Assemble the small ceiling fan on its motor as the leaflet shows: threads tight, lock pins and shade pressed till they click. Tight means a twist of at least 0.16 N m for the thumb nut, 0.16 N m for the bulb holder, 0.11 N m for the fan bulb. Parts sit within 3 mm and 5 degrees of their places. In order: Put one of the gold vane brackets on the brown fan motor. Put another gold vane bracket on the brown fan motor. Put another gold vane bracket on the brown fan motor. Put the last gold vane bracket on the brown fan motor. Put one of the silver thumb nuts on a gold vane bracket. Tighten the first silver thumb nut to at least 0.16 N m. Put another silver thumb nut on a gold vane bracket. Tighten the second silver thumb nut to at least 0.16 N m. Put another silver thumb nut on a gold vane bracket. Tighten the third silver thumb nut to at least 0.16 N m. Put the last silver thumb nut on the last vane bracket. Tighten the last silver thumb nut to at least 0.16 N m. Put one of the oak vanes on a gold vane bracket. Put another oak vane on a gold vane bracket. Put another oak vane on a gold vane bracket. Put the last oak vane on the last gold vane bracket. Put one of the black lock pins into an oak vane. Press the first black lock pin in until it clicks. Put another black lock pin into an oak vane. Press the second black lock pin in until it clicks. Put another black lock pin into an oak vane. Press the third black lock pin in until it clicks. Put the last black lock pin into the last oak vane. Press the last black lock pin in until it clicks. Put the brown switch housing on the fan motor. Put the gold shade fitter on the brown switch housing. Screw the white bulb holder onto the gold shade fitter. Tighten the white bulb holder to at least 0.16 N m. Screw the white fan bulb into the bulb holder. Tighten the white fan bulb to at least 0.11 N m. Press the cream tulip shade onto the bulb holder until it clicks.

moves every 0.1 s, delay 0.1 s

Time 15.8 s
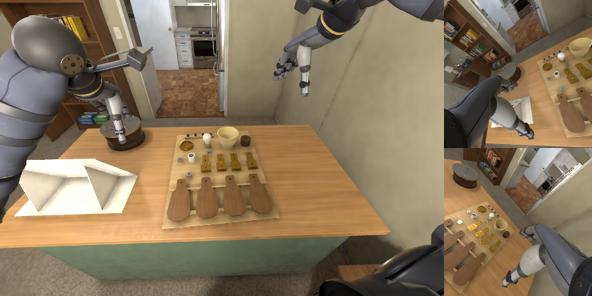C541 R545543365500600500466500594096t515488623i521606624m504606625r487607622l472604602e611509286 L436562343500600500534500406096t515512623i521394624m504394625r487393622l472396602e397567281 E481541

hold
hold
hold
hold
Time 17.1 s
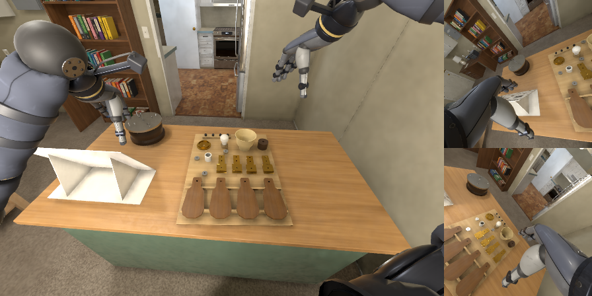C541 R545543365500600500466500594096t515488623i521606624m504606625r487607622l472604602e611508286 L436563343500600500534500406096t515512623i521394624m504394625r487393622l472396602e397567280 E481541

B500500571
B500500575
L499501499 B500500578
B500500580
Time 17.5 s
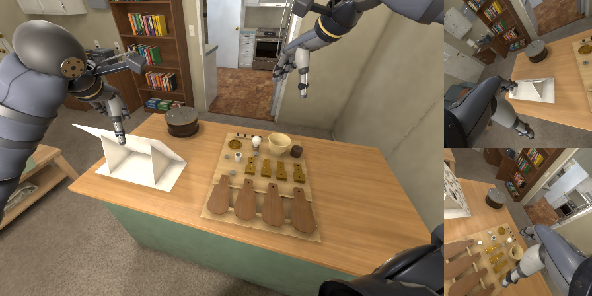C541 R545544365500600500466500594096t515488623i521606624m504606625r487607622l472604602e610508286 L436563343500600500534500406096t515512623i521394624m504394625r487393622l472396602e396567280 E481541

R499500499 B500500580
B500500579
B500500576
B500500573
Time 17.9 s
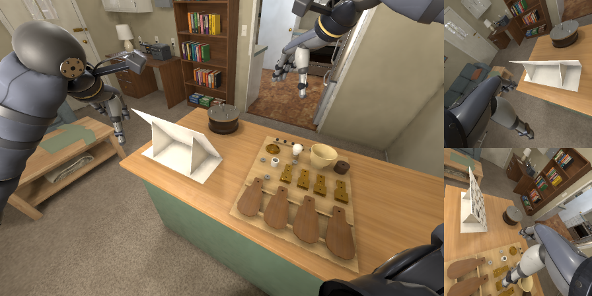C541 R544543365500600500466500594096t515488623i521606624m504606625r487607622l472604602e610508287 L436563343500600500534500406096t515512623i521394624m504394625r487393622l472396602e397567280 E481541

B500500567
B500500561
R501501499 B500500553
B500500545
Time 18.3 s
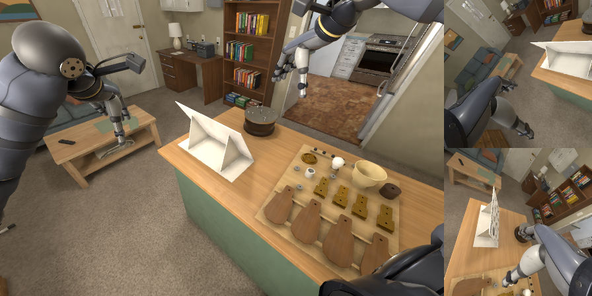C541 R544543365500600500466500594096t515488623i521606624m504606625r487607622l472604602e611508287 L436563343500600500534500406096t515512623i521394624m504394625r487393622l472396602e397567280 E481541

L502500500 B500500535
R502501500 B500500525
B500500515
R503501499 L502501501
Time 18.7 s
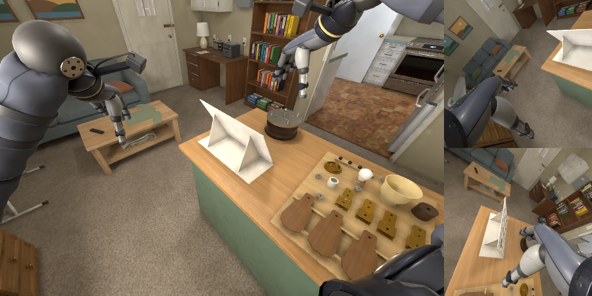C541 R545543365500600500466500594096t515488623i521606624m504606625r487607622l472604602e611508287 L436563343500600500534500406096t515512623i521394624m504394625r487393622l472396602e397567280 E481541

R502501499
hold
hold
hold
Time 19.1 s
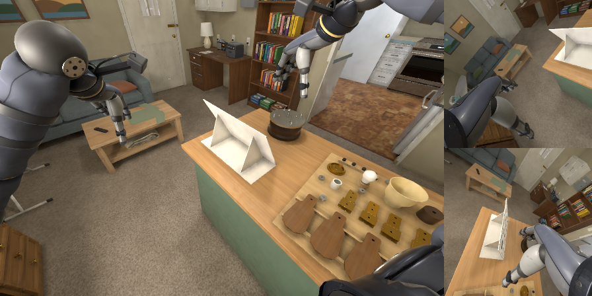C541 R545543365500600500466500594096t515488623i521606624m504606625r487607622l472604602e611508286 L436563343500600500534500406096t515512623i521394624m504394625r487393622l472396602e397567280 E481541

hold
B500500506
B500500519
R499501500 B500500536
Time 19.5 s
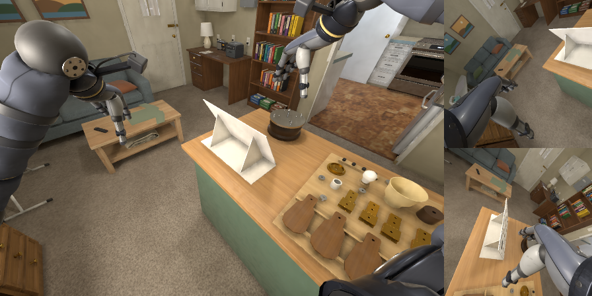C541 R545543365500600500466500594096t515488623i521606624m504606625r487607622l472604602e611508286 L436563343500600500534500406096t515512623i521394624m504394625r487393622l472396602e397567280 E481541

L497501499 B500500551
B500500562
R496500500 B500500568
L499501499 B500500568
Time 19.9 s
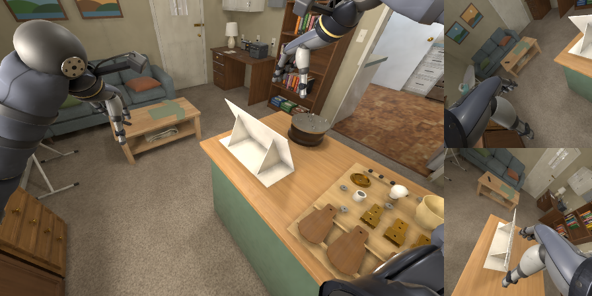C541 R545544365500600500466500594096t515488623i521606624m504606625r487607622l472604602e611508286 L436563343500600500534500406096t515512623i521394624m504394625r487393622l472396602e397567280 E481541

L500501499 B500500564
B500500555
B500500542
R502501499 L502501500 B500500526
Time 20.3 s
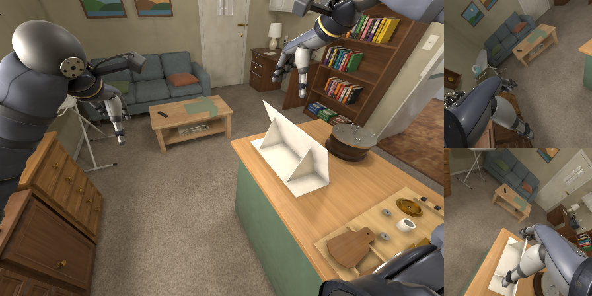C541 R545543365500600500466500594096t515488623i521606624m504606625r487607622l472604602e611508287 L436563343500600500534500406096t515512623i521394624m504394625r487393622l472396602e397567280 E481541

B500500511
R503501499 L504500501 B503500501
B508500499
R501502501 B513500499
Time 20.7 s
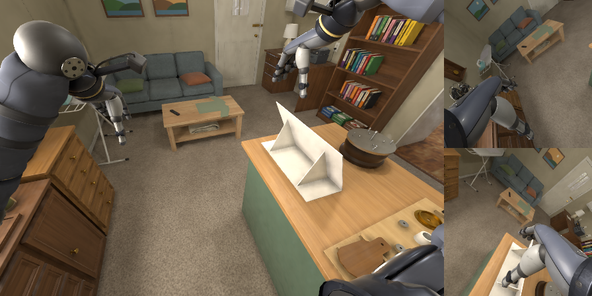C541 R545543365500600500466500594096t515488623i521606624m504606625r487607622l472604602e611508287 L437563343500600500534500406096t515512623i521394624m504394625r487393622l472396602e397567281 E481541

B519500500
L497503502 B524500500
B529500500
B533500500
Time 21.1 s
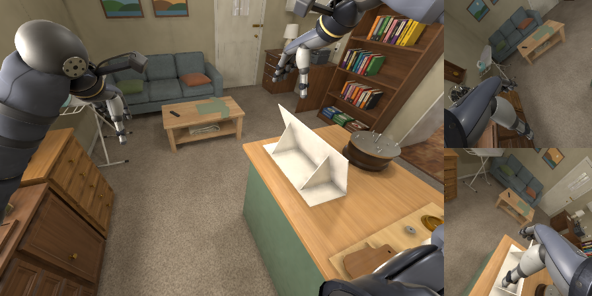C541 R545543365500600500466500594096t515488623i521606624m504606625r487607622l472604602e611508287 L437563343500600500534500406096t515512623i521394624m504394625r487393622l472396602e397567281 E481541

B538500500
B543500500
B547500500
B551500500
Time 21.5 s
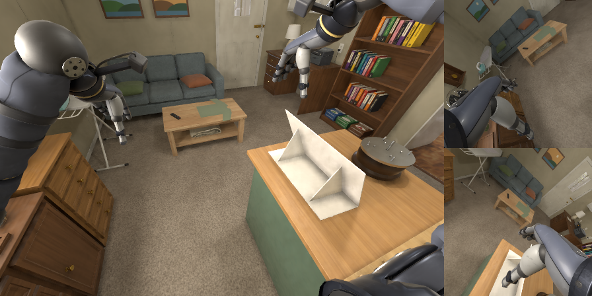C541 R545543365500600500466500594096t515488623i521606624m504606625r487607622l472604602e610508287 L436563343500600500534500406096t515512623i521394624m504394625r487393622l472396602e397567281 E481541

B555500500
B558500500
B561500500
B564500500
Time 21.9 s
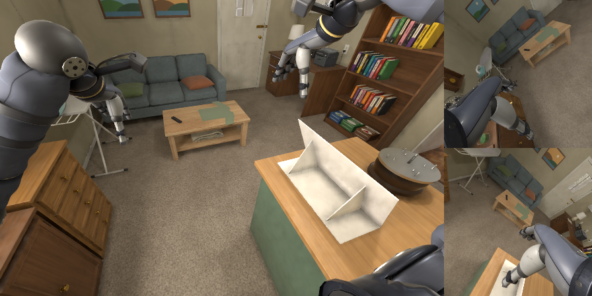C541 R545543365500600500466500594096t515488623i521606624m504606625r487607622l472604602e611508287 L437563343500600500534500406096t515512623i521394624m504394625r487393622l472396602e397567281 E481541

B567500500
B569500500
B570500500
B571500500
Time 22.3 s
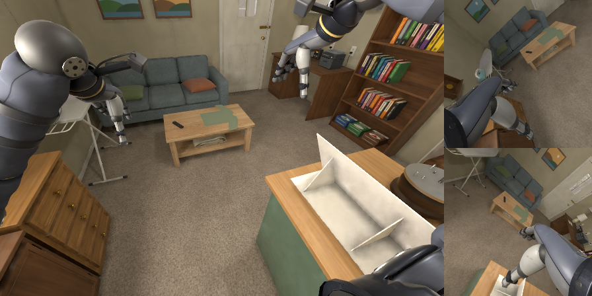C541 R545543365500600500466500594096t515488623i521606624m504606625r487607622l472604602e611508286 L437563343500600500534500406096t515512623i521394624m504394625r487393622l472396602e397567281 E481541

B572500500
B573500500
B573500500
B573500500
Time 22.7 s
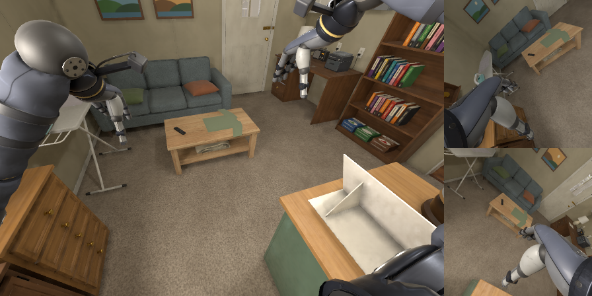C541 R545543365500600500466500594096t515488623i521606624m504606625r487607622l472604602e611508287 L437563343500600500534500406096t515512623i521394624m504394625r487393622l472396602e397567281 E481541

B572500500
B571500500
B569500501
B567500501
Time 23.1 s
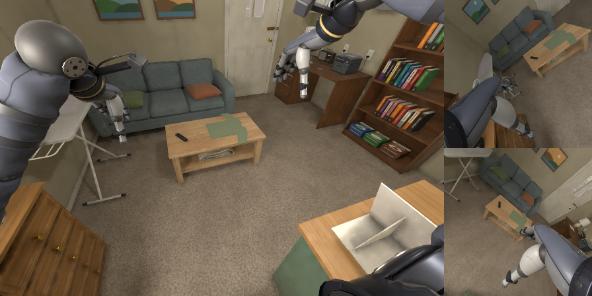C541 R545543365500600500466500594096t515488623i521606624m504606625r487607622l472604602e611508286 L437563343500600500534500406096t515512623i521394624m504394625r487393622l472396602e397567280 E481541

B565500500
B563500500
B560500500
B557500500
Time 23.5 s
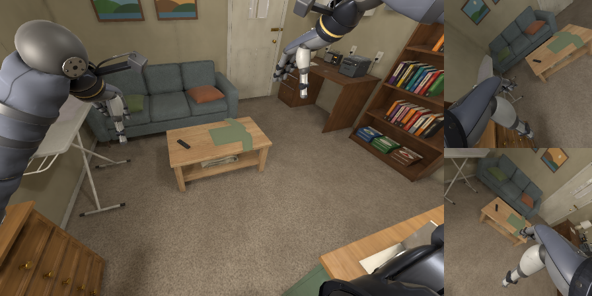C541 R545543365500600500466500594096t515488623i521606624m504606625r487607622l472604602e611508286 L437563343500600500534500406096t515512623i521394624m504394625r487393622l472396602e397567280 E481541

B554500500
B550500500
B545500500
B541500500
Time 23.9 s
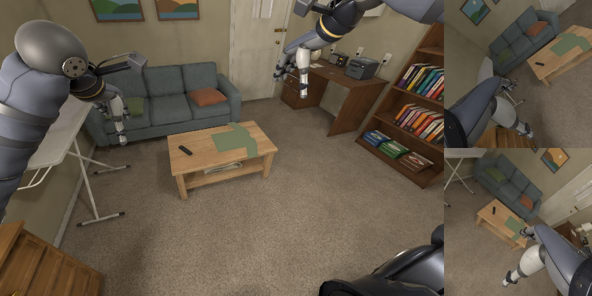C541 R545544365500600500466500594096t515488623i521606624m504606625r487607622l472604602e611508286 L437563343500600500534500406096t515512623i521394624m504394625r487393622l472396602e397567280 E481541

B536500500
B532500500
B527500500
B522500500
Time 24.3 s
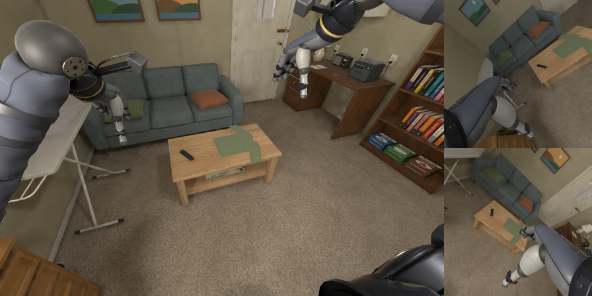C541 R545544365500600500466500594096t515488623i521606624m504606625r487607622l472604602e611508286 L437563343500600500534500406096t515512623i521394624m504394625r487393622l472396602e397567280 E481541

B516500500
B511500500
B506500500
B503500499
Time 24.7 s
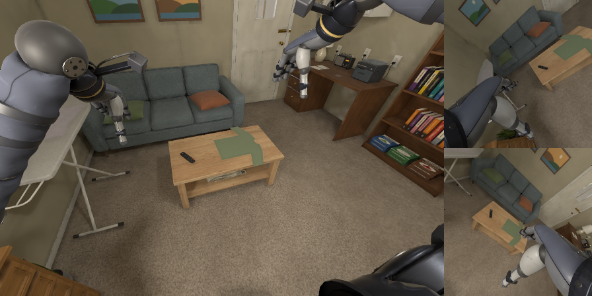C541 R545544365500600500466500594096t515488623i521606624m504606625r487607622l472604602e611508286 L437563343500600500534500406096t515512623i521394624m504394625r487393622l472396602e397567280 E481541

B504500494
B508500487
B514500480
R501503503 B519500473
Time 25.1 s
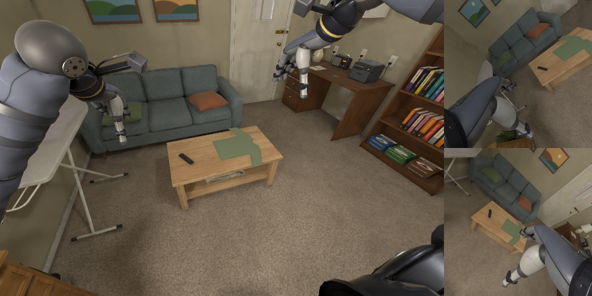C541 R545543365500600500466500594096t515488623i521606624m504606625r487607622l472604602e611508287 L437563343500600500534500406096t515512623i521394624m504394625r487393622l472396602e397567281 E481541

B524499466
L501502502 B528499459
B532499455
R501501500 B536498450
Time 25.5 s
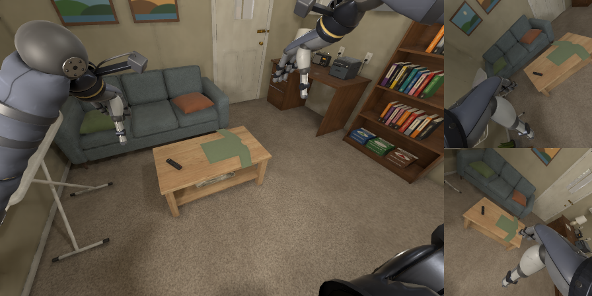C541 R545543365500600500466500594096t515488623i521606624m504606625r487607622l472604602e611508286 L437563343500600500534500406096t515512623i521394624m504394625r487393622l472396602e397567281 E481541

L500501501 B540498443
B544497439
R501502502 B547497435
B549497431
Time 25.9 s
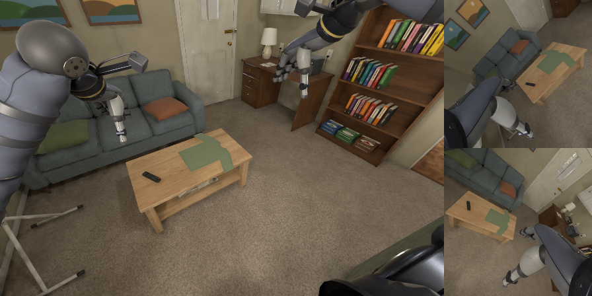C541 R545543365500600500466500594096t515488623i521606624m504606625r487607622l472604602e611508287 L437563343500600500534500406096t515512623i521394624m504394625r487393622l472396602e397567281 E481541

R502501500 L502501501 B552496427
B555496423
B556496422
B557496420
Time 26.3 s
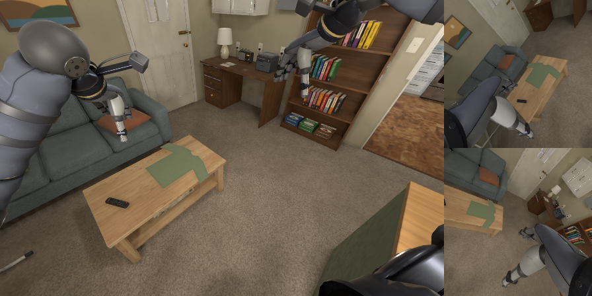C541 R546543364500600500466500594096t515488623i521606624m504606625r487607622l472604602e612509286 L437563343500600500534500406096t515512623i521394624m504394625r487393622l472396602e398567281 E481541

B559495417
B560495416
B560495417
B559495418
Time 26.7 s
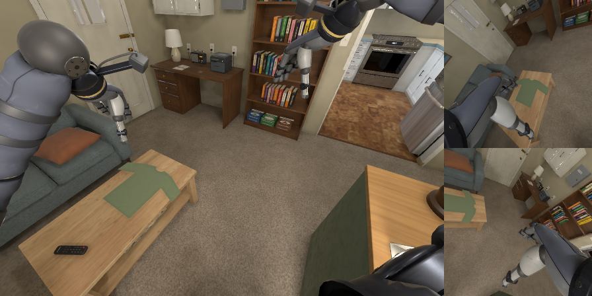C541 R546543364500600500466500594096t515488623i521606624m504606625r487607622l472604602e612509286 L437563343500600500534500406096t515512623i521394624m504394625r487393622l472396602e398566281 E481541

B559495418
B558495419
B557495421
B555495424
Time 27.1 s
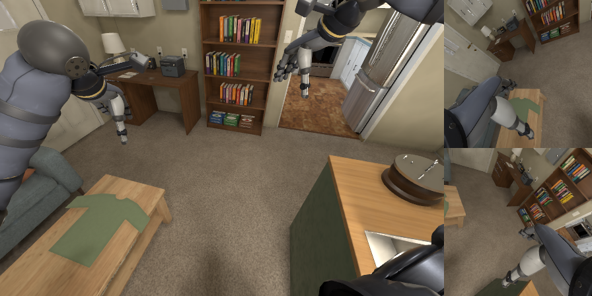C541 R546543364500600500466500594096t515488623i521606624m504606625r487607622l472604602e612509286 L437563343500600500534500406096t515512623i521394624m504394625r487393622l472396602e398566281 E481541

B553496427
B550496431
B548496434
B545496438
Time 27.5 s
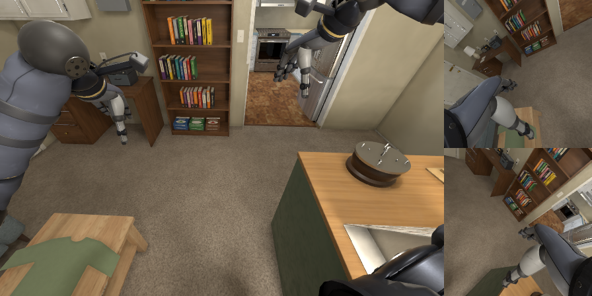C541 R546543364500600500466500594096t515488623i521606624m504606625r487607622l472604602e611509286 L437563343500600500534500406096t515512623i521394624m504394625r487393622l472396602e398566280 E481541

B541497444
B537497450
L500500498 B533497455
R500500498 B529498462
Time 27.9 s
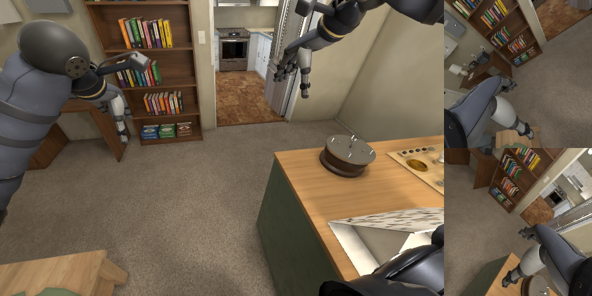C541 R546544364500600500466500594096t515488623i521606624m504606625r487607622l472604602e611508286 L437563343500600500534500406096t515512623i521394624m504394625r487393622l472396602e397566280 E481541

B525498470
R499500499 L499501498 B521499476
B516499482
R498501499 L498501498 B511499488
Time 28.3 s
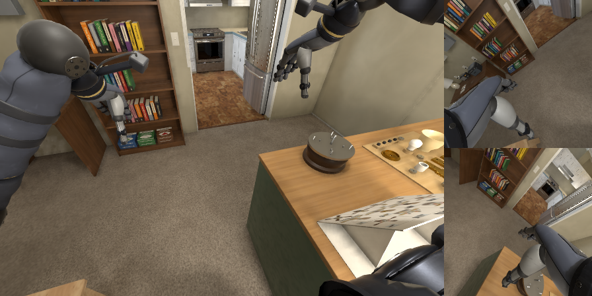C541 R545543365500600500466500594096t515488623i521606624m504606625r487607622l472604602e611508286 L437563343500600500534500406096t515512623i521394624m504394625r487393622l472396602e397566280 E481541

B506499493
hold
hold
hold
